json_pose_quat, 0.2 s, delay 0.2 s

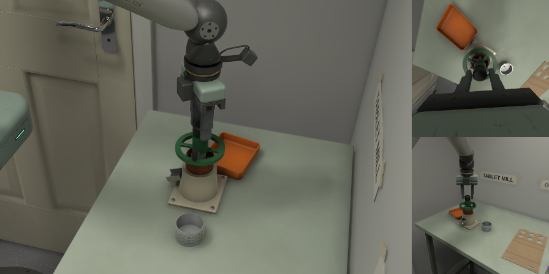R 575 80 174, 0 0 -100, 59 -81 0, 40. Camera 770 -739 806, -17 77 -62, 97 25 4
{"arm": {"position": [0.575, 0.080, 0.174], "rotation": [0.001, 0.951, 0.310, 0.001], "gripper": 0.040}}

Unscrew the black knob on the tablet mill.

{"arm": {"position": [0.575, 0.081, 0.174], "rotation": [0.002, 0.991, -0.134, 0.001]}}
